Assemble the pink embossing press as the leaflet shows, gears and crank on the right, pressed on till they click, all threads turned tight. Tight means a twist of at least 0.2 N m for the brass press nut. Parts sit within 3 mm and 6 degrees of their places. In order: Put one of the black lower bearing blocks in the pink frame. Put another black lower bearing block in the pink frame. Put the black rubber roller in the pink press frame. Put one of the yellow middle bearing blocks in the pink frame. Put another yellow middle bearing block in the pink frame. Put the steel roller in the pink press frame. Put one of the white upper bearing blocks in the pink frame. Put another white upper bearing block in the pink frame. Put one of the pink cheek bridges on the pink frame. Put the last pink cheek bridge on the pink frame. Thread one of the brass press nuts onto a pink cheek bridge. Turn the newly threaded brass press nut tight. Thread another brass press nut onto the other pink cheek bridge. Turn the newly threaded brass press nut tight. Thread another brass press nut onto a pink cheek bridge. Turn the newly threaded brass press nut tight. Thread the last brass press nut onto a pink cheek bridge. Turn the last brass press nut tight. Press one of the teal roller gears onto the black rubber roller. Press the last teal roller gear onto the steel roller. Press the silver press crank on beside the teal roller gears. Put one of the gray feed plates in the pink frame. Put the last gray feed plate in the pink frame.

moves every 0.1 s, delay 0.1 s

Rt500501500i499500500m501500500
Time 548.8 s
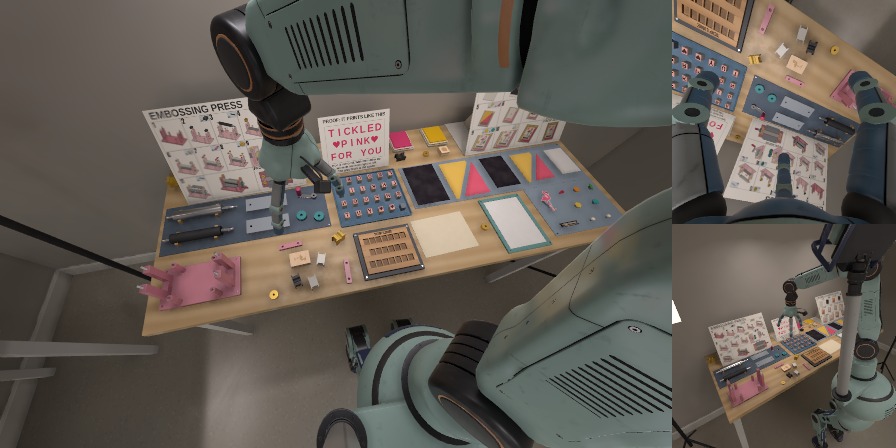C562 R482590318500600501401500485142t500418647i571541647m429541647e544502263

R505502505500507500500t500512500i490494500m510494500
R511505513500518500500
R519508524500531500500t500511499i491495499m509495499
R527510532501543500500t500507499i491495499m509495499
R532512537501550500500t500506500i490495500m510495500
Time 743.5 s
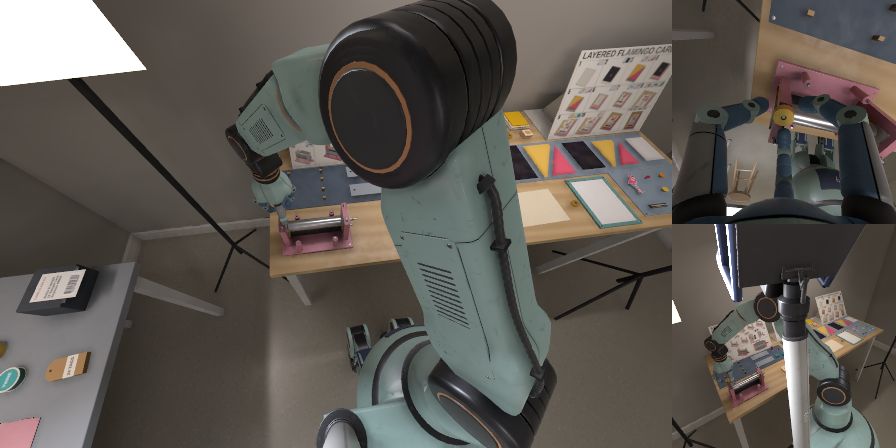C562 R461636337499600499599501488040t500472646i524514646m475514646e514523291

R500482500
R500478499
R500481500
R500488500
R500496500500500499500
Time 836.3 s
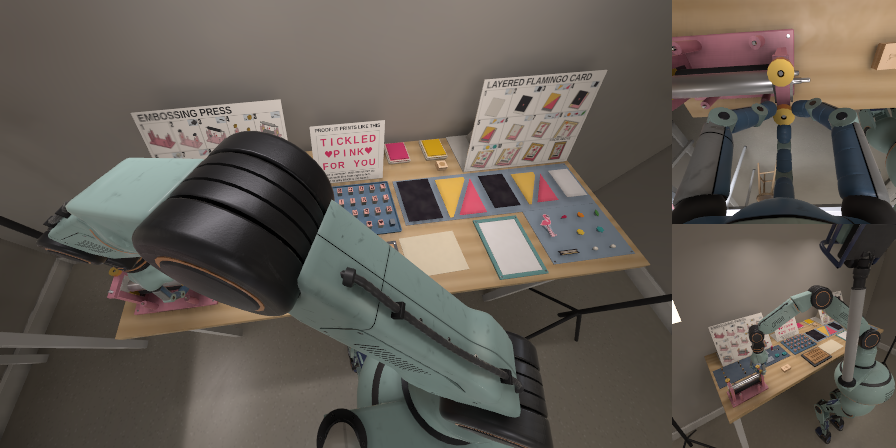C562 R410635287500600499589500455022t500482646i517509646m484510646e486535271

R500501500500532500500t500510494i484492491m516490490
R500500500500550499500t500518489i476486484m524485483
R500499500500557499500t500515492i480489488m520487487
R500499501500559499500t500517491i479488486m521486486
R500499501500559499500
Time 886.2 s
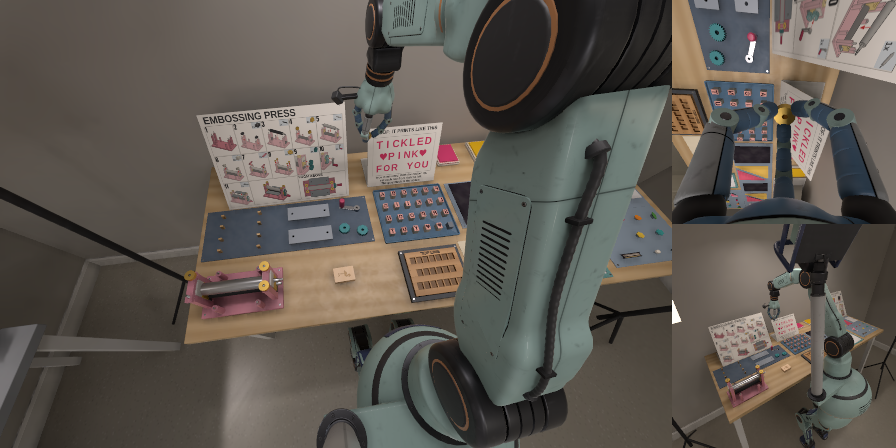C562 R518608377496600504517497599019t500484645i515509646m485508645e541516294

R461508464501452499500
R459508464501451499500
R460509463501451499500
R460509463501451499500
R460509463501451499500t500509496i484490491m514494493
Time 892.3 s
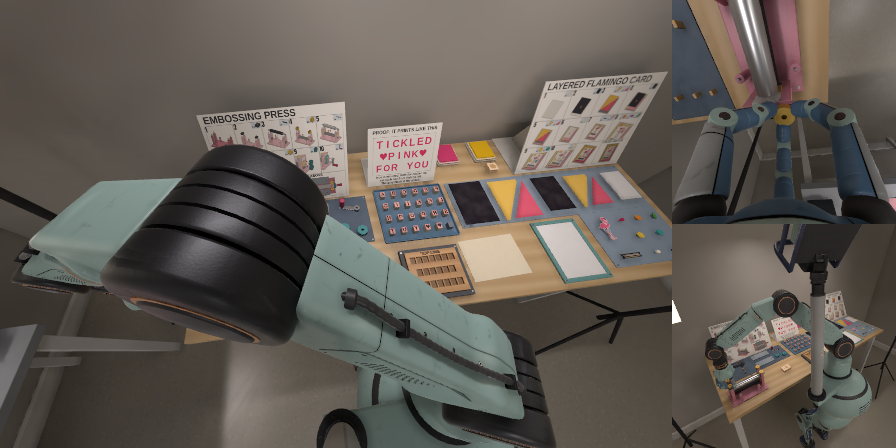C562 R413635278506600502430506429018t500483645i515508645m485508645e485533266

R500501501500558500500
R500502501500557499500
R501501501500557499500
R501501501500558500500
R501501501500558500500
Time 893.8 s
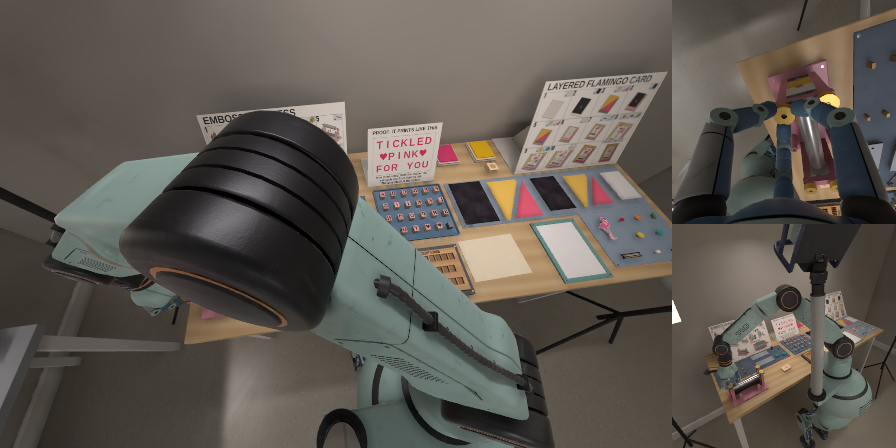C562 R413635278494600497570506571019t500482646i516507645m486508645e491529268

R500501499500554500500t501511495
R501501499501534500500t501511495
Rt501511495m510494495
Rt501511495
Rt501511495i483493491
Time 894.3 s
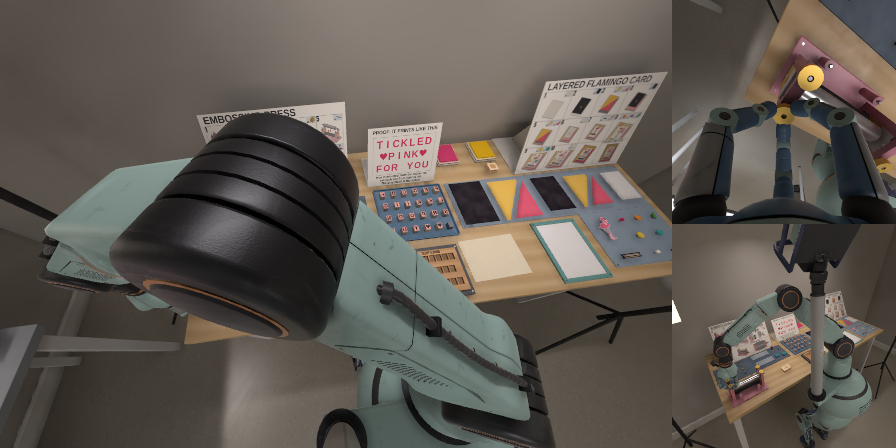C562 R413635278494600502598506517019t500482645i516507645m485507645e491528266

R501501500500500499500t501508496i487494493m507496496
R500502501499500496500t500503499i495498498m503499499
R499501501498498494500t500499500i501500500m499501500
R499501501498495495500t500497500i503502500m498502500
R500500501499489498500
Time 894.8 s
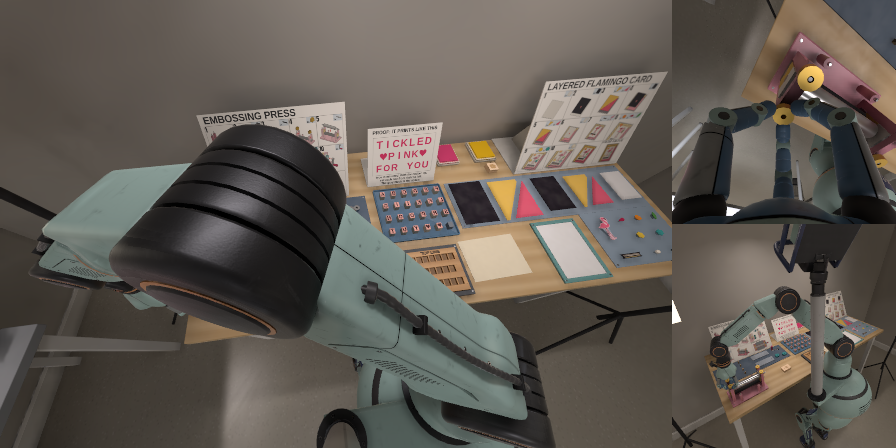C562 R413635278500600500598500519022t500480646i517508646m483508645e488531267

R500495500500470500500m499501500
R500491500500451501500
R499492500500443501500t500499500m499501500
R499496500500442500500t500498501i501502501m498502501
R500498500500442500500m498502501
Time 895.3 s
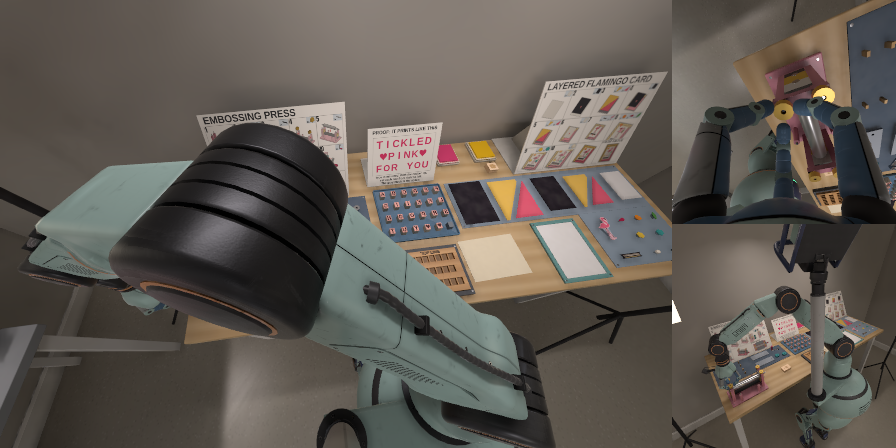C562 R413633278500600500551500586027t500478646i519510645m482510645e489530266

R500499500499441500500i502502501m498502501
R500500500499442500500t500499500
R500500500499441500500
R500500500500442500500
R500500500500442501500m499500500
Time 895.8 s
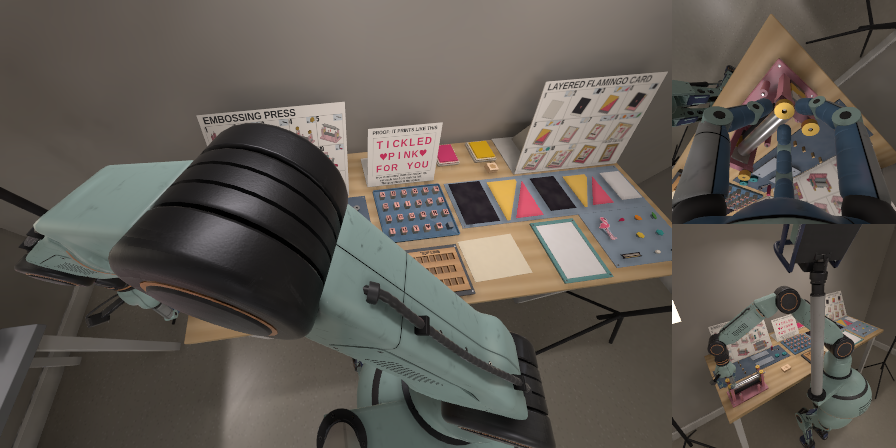C562 R413632278500600500446500584031t500476646i520511646m480512646e489530266

R500500500499441501500
R500500500499442500500
R500500500500442500500
R500500500500441500500
R500500500500441500500
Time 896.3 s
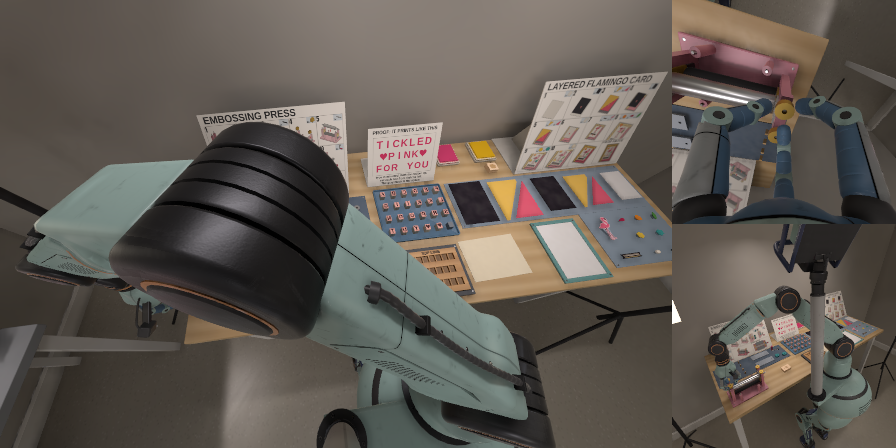C562 R413632278500600500400500491031t500476646i520511646m479512646e489530267

R500500500500441500500
R500500500500442500500
R500500500499442500500
R500500500499442500500
R500500500500441501500
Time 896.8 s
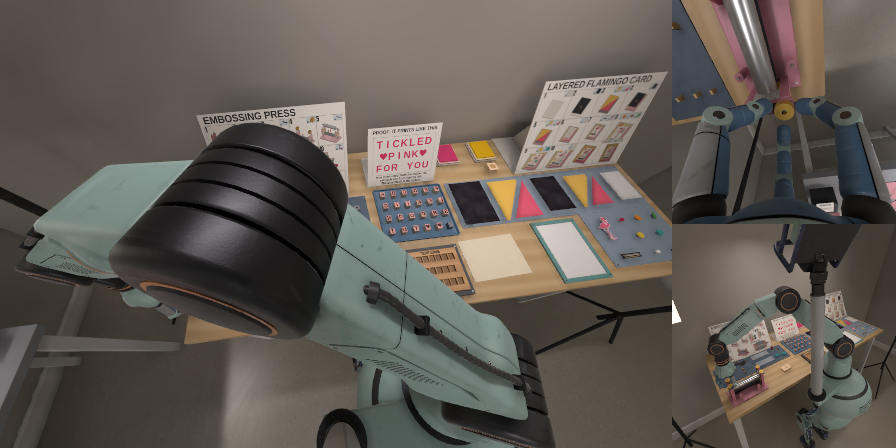C562 R413632278500600499463500407031t500476646i520511646m479512646e489530267

R500501500500442501500
R500502500500442500500
R500504500500441500500
R500505499499442500500
R500505500499442500500
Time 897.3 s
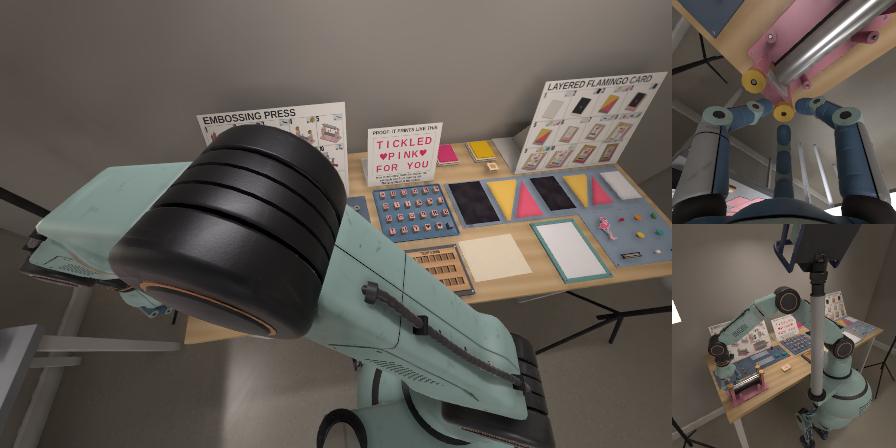C562 R413634278500600500566499425031t500476646i520511646m479512646e488531267

R500505500500446501500
R500503500500466501500
R500501500500487500500
hold
R500500500
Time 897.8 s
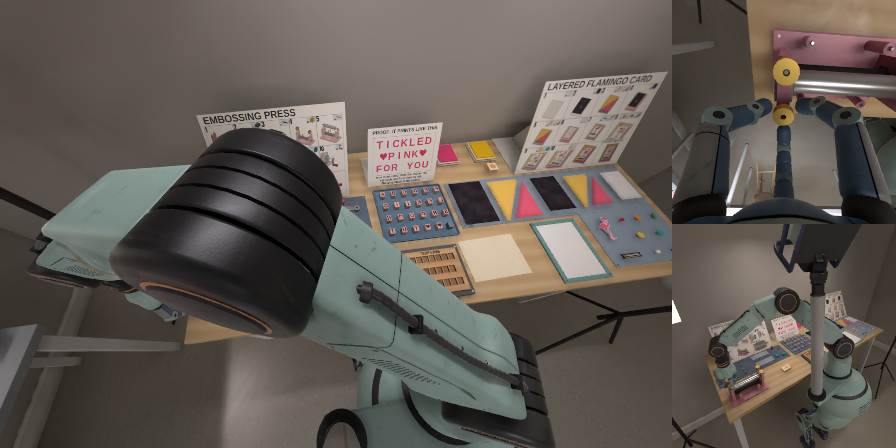C562 R413635278500600500595500469031t500476646i520511646m479512646e488531267

Rt500505500i495498500m505497500
Rt500502499i497499499m503499499
R500500500500501500500t500508497i489494495m511494495
R500500500500502500500t500504500i496498500m504498500
R500500500500503500500t500502501i501500501m498501501
R500500500500507500500t500503499i494497498m506496498
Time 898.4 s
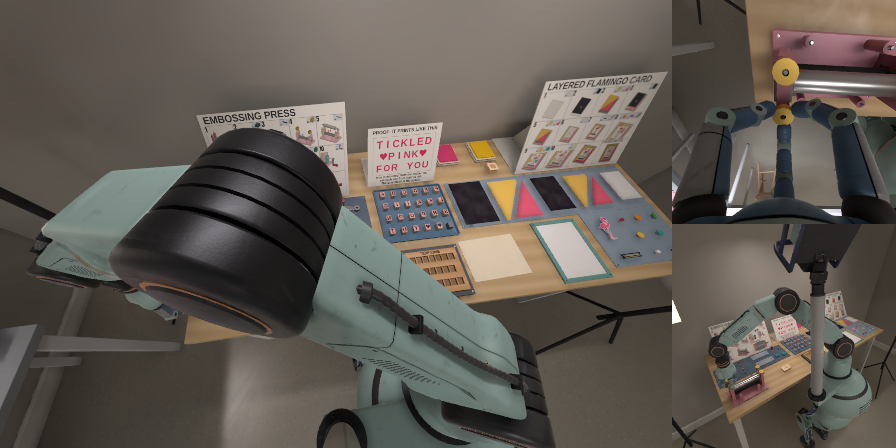C562 R413635278500600500594500467021t500481646i516509646m484509646e488531267

R500501500500515500500t500511494i484490490m516490490
R500500500500532500500t500518489i476486483m524486483
R500500500500549500500i478487485m522486485
R500499500501558500500t500517491i479488486
R500499500501560499500m520486486
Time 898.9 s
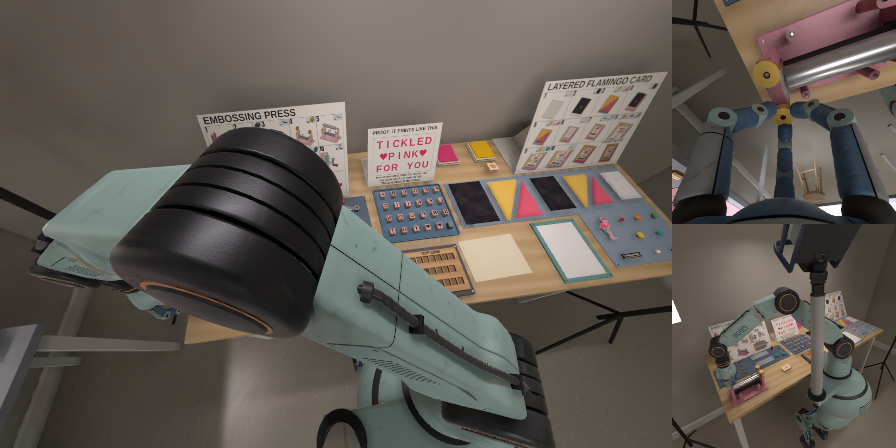C562 R413635278500600499561500421017t500483645i514508645m487509645e488531267

R500499501500560499500
R500499501500559500500
R500499501500559500500
R500499501500559500500
R501499501501559499500
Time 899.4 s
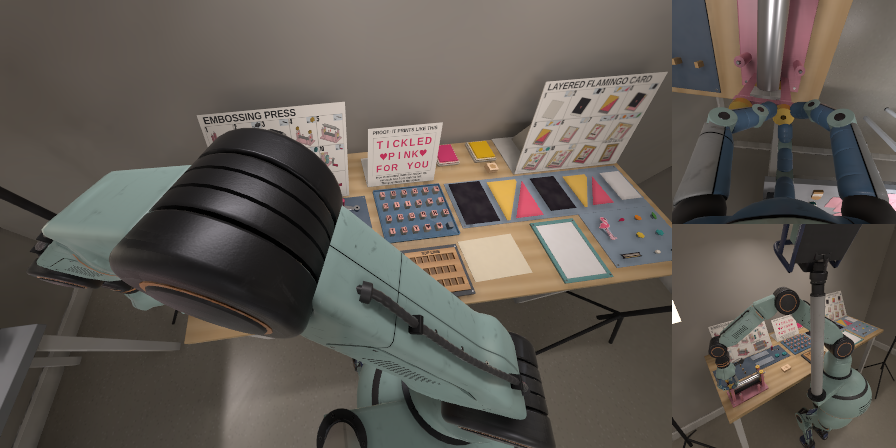C562 R413635278500600499456499410018t500483645i514509645m487510644e488531267

R501499501501559499500
R501499501500558500500m520484486
R501499500500559500500
R501499500500560500500
R501499500500559499500
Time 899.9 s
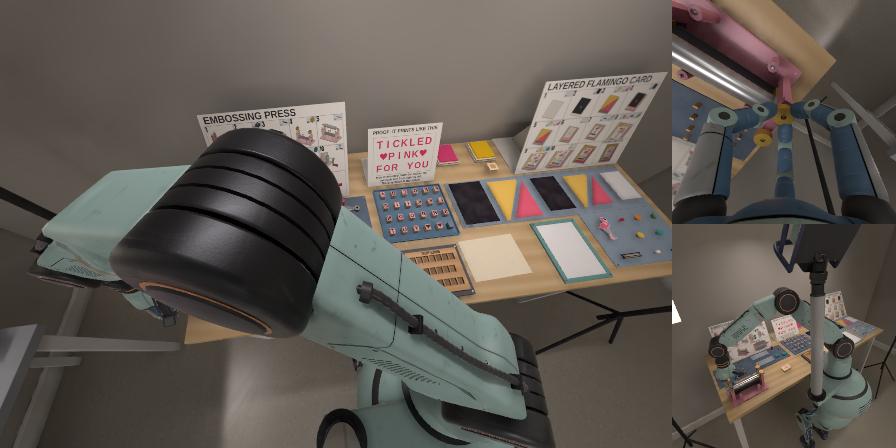C562 R413635278500600500400500500017t500483645i514509645m486509645e488531267

R501499500500559499500
R501499500501558500500
R501499500501559500500
R501499500500560500500
R501499500500559500500
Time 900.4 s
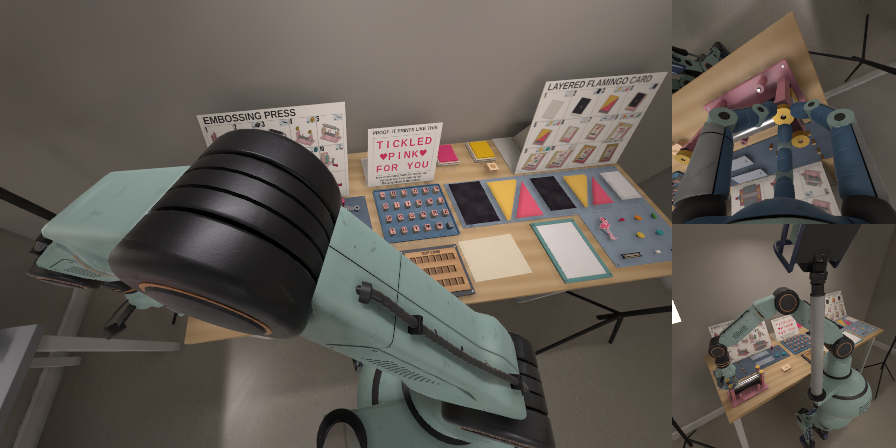C562 R413636278500600500455500589017t500483645i514508645m487509645e488531267

R501499499500559500500
R501499499500559500500m519484486
R501499499500559499500
R500498499500560499500
R500498499501559500500
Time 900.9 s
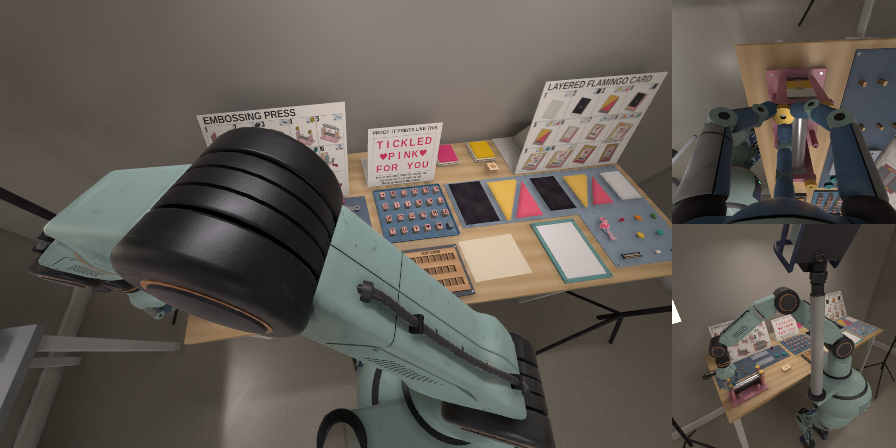C562 R413636278500600499560500580017t500482645i514508645m486509645e488531267

R500499499501559500500
R500499499500555500500
R500498500500535500500
hold
hold
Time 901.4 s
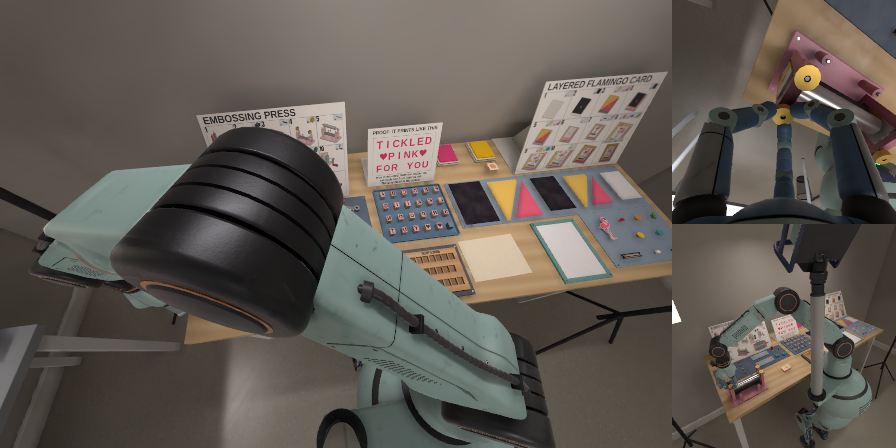C562 R413635278500600500600500507017t500482645i514508645m486508645e488531267

hold
Rt500509496i489493494m510492494
R499498500500499500500t500501500i500499500m501500500
R499498500500496500500t500498500i502501500m498501500
R499497499500489500500t500498500
R500495500500472500500
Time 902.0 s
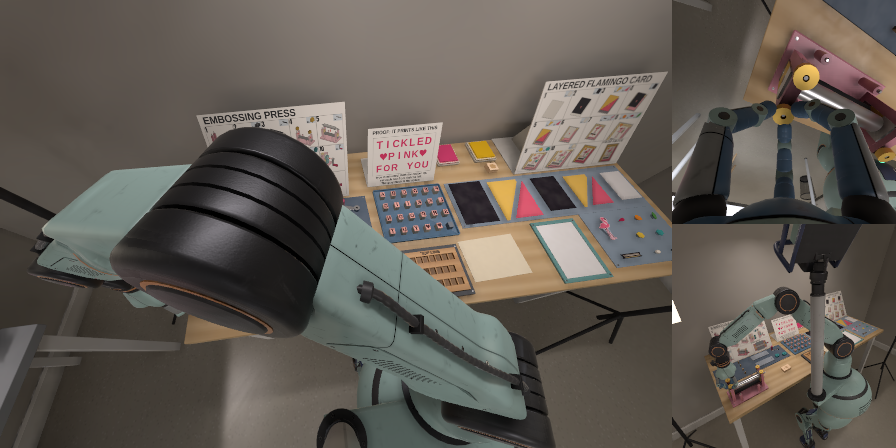C562 R413635278500600500599500511022t500481646i516510645m484510646e488531267

R500494500500455500500
R500495500500447500500
R500496500499445500500t500498501i502501501m497501501
R501498500499445500500i503502501m496502501
R500499500500445501500t500497501i504502502
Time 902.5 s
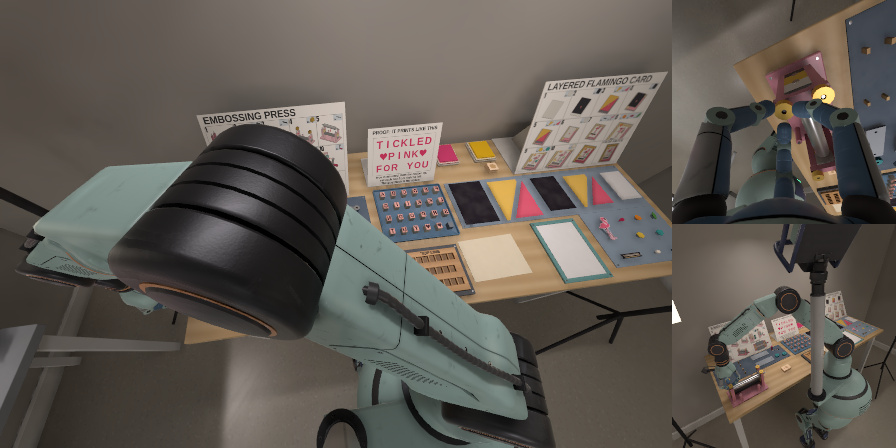C562 R413632278500600500555500584024t500479646i517510645m483510645e489530267

R500500500500445501500
R500500500500445500500m499501501
R500500500500445500500
R500500500499445500500i501500500
R500500500499446500500
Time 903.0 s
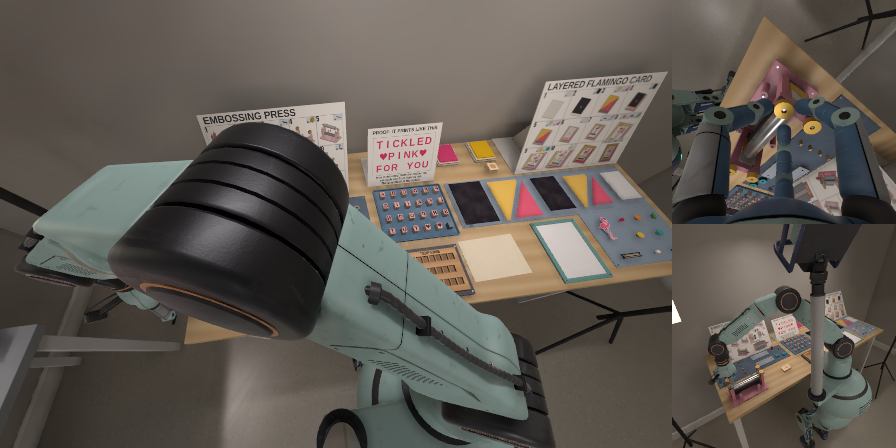C562 R413632278500600500456500590031t500477647i520512647m480512647e489530266

R500500500500445500500
R500500500500445500500
R500500500500445500500
R500500500500445501500
R500500500500445501500
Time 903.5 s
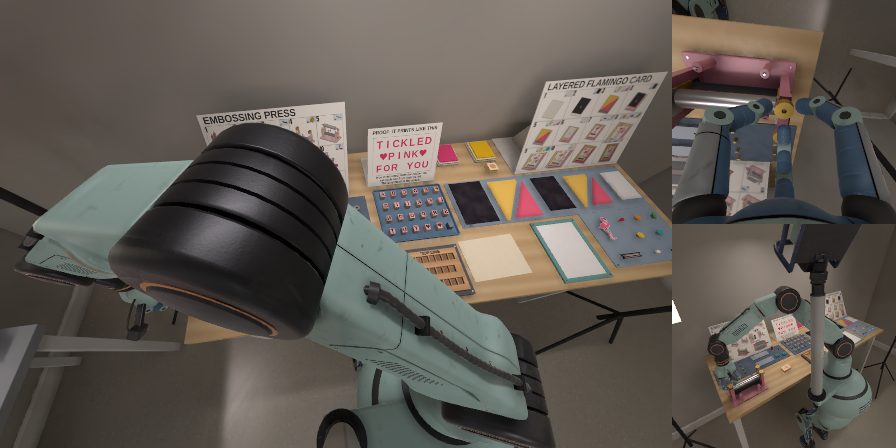C562 R413632278500600500400500508031t500477647i521512647m480512647e489530266

R500500500500445500500
R500500500500445500500
R500500500500445500500
R500500500500445500500
R500500500500445500500
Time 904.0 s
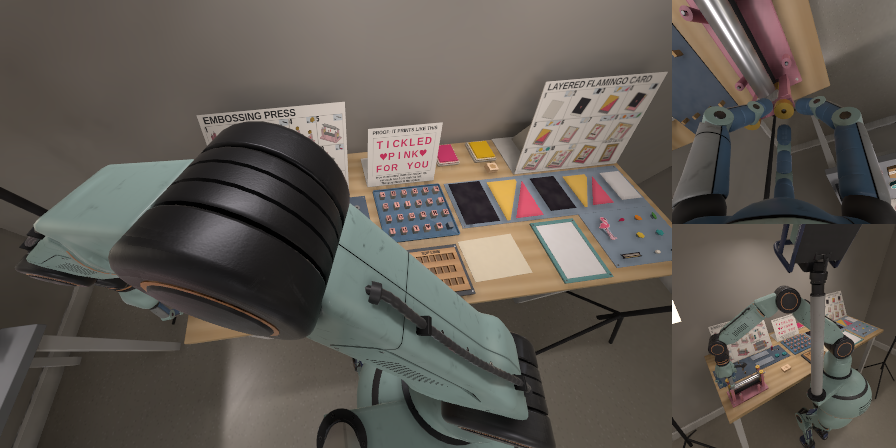C562 R413632278500600500443500418031t500477647i521512647m480512647e489530266

R500500500500446500500
R500501500500446500500
R500502500500444500500
R500504500499444500500
R500505500499445501500
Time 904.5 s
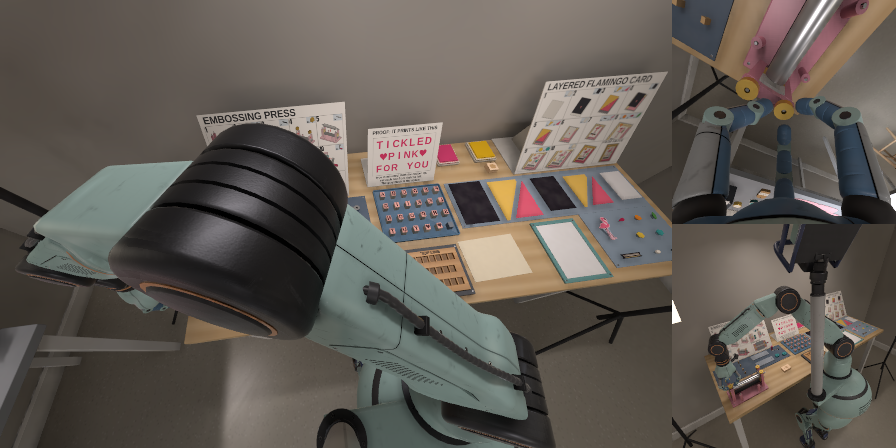C562 R413633278500600500541500409031t500477647i521512647m480512647e489530267

R500505500500445501500
R500505500500449501500
R500503500500468500500
R500501500500488500500
hold
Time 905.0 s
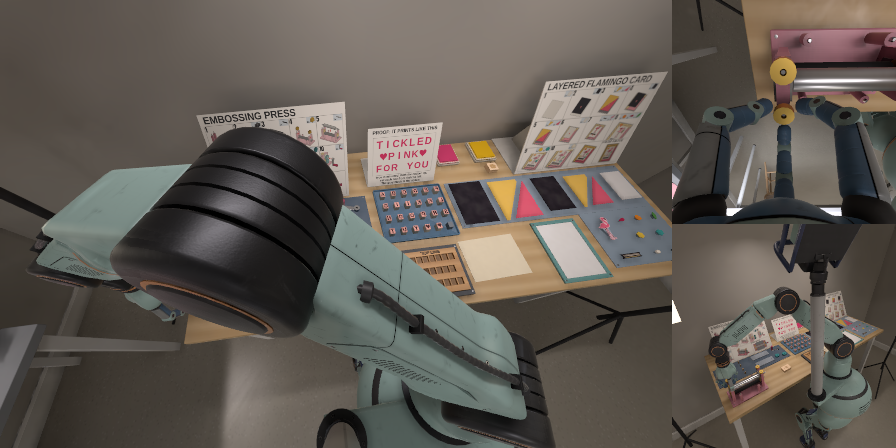C562 R413635278500600500594500466031t500477647i521512647m480512647e488531267

hold
R500500500500501500500t500505500i495498500m504497500
hold
R500500500500504500500t500505500i495497500m504497500
R500500500500508500500t500501500i495497500m505497500
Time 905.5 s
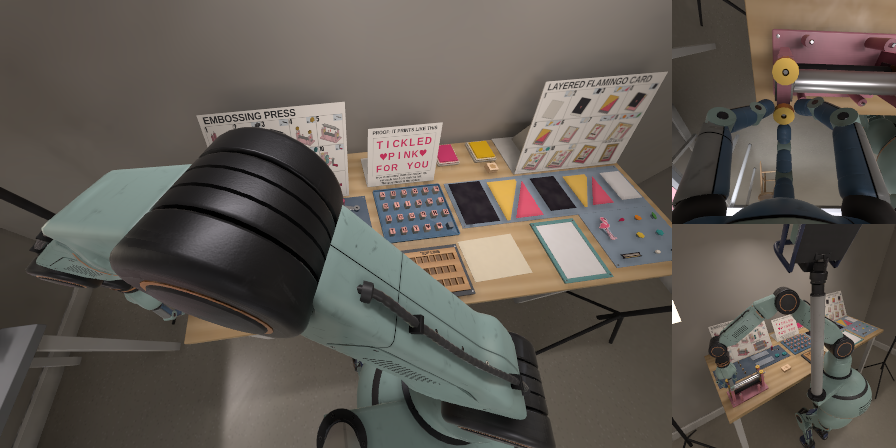C562 R413635278500600499594500465024t500480647i517510647m483510647e488531267

R500500500500517500500i498498500m503499500
R500500500500529500500t500508496i491495495m509495495
R500500500500542500500t500515493i482491489m516490489
R500500500500551499500t500520490i475487483m524485483
R500500500500556499500t500520489i474487482m525484482
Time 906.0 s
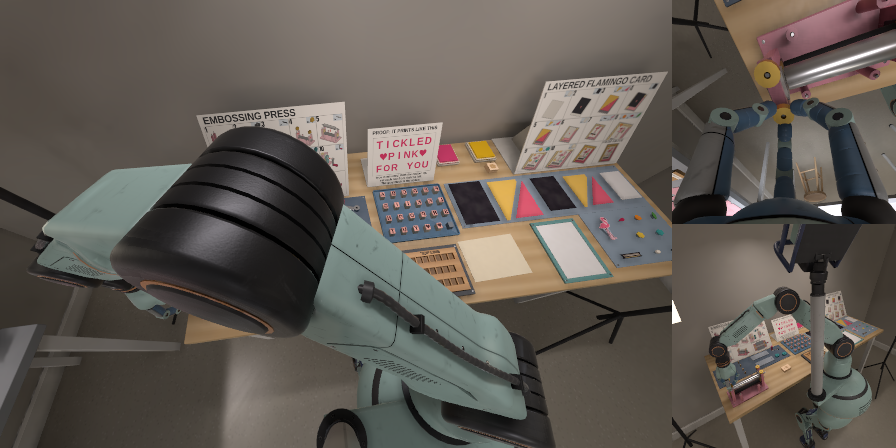C562 R413635278499600499563500423018t500483646i515507646m486510646e488531267

R500499500501558500500i474488483
R500499500501557500500t500519490
R500499500500556499500i474489484m524483483
R500499500500557499500
R500499500500557500500
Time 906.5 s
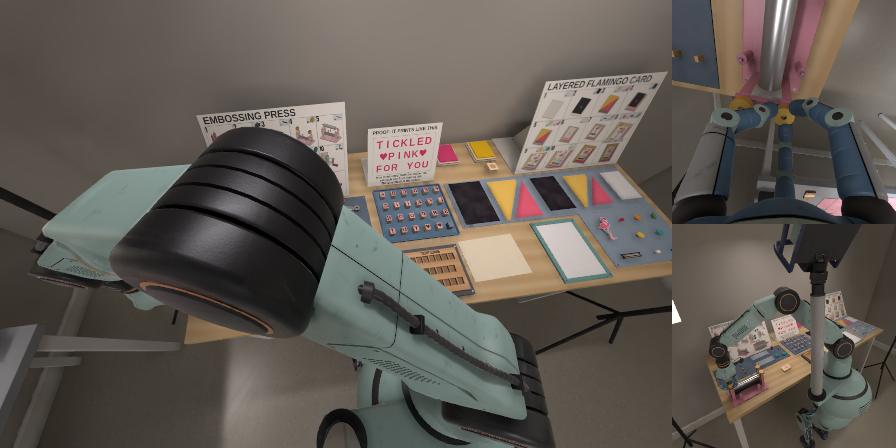C562 R413635278500600500463500407017t500484645i515506646m486510646e488531267

R500499500500558500500i474490483
R500499500500557500500
R500499500500558500500
R500499500500558500500
R500499500500556499500i473491484
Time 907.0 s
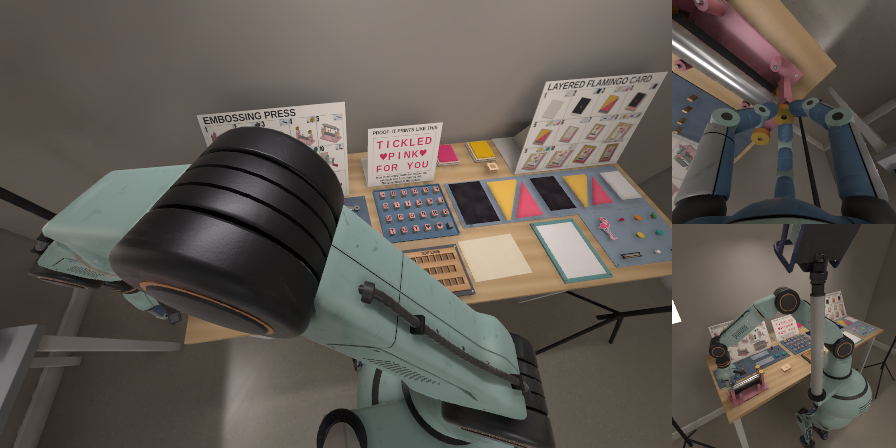C562 R413635278499600500401499489017t500484646i515506646m486510646e488531267

R500499501500556499500
R500499501500558500500
R500499501500557500500
R500499501500557500500
R500499501500558500500
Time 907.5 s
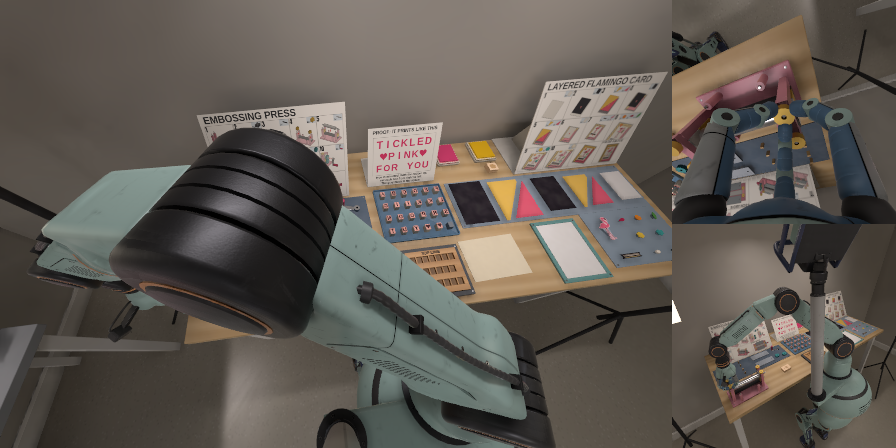C562 R413635278500600500442500581017t500484646i515507646m486510646e488531267

R501499501500558500500
R501499500500557500500
R501499500500557499500
R501499500500557499500
R501499500500558500500
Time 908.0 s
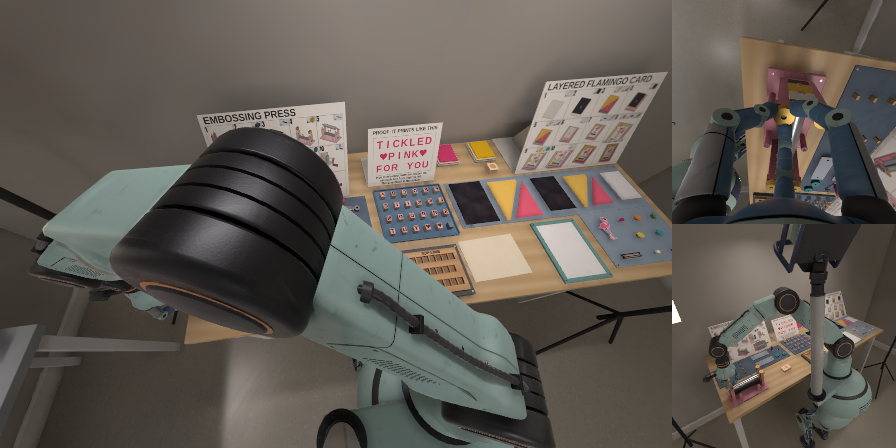C562 R413635278500600499545501589017t500484646i515507646m486510646e488531267

R501498500501556500500i473492483m524483482
R501498500500557499500
R501499499500553499500
R501499499500533500500
R501498499500512500500
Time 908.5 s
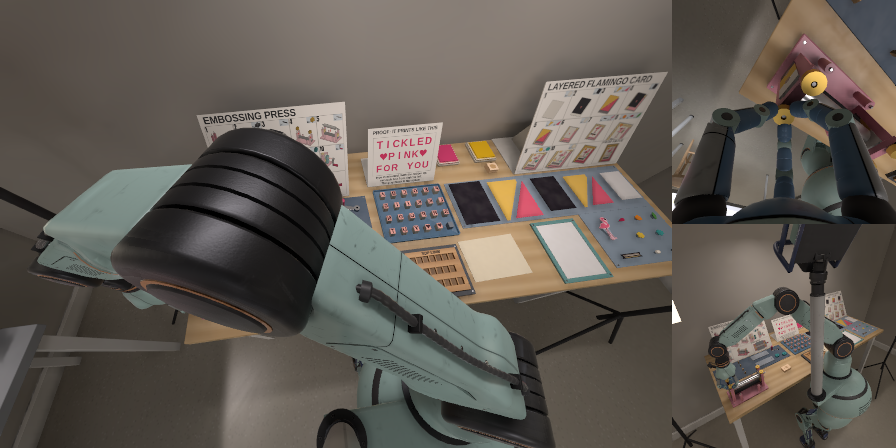C562 R413635278500600499599500511017t500484646i514508646m485509646e488531267

hold
hold
Rt500515493i480492489m519488488
R501498499500498500500t500505498i493498497m507496497
R501498499500495500500t500499500i501501500m499500500
R500497499500489500500t500497500i503502500m498501500
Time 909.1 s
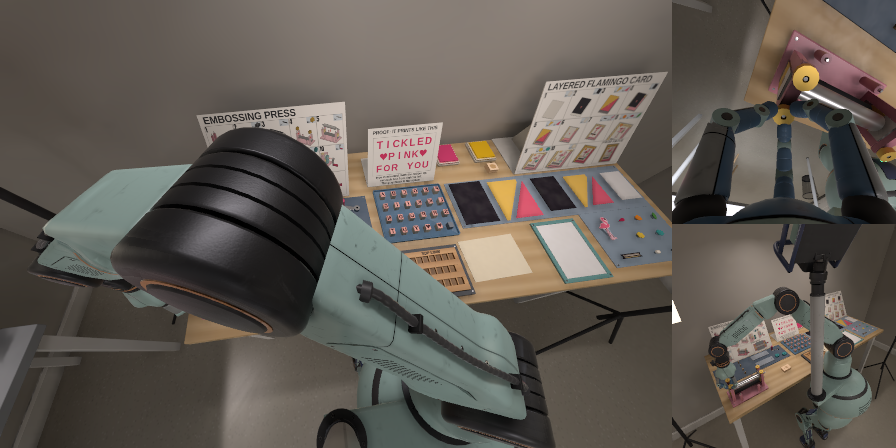C562 R413635278500600499600500508019t500483646i515508646m484509647e488531267

R500495499500471500500t500496500i504502500m496502500
R500494499500454500500t500497499
R501496500500447501500i502501500
R500497500500445501500t500498500i502501500
R500498500500445500500i501501500
